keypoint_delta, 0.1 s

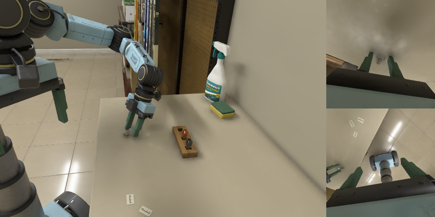R -230 250 336, 0 100 0, -56 0 -83, 110. L -94 475 659, -30 93 -23, 61 0 -79, 43. Camera 492, 2 50 87, 100 -4 0

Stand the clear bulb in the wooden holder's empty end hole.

R500500500 L500500500487500517513500483
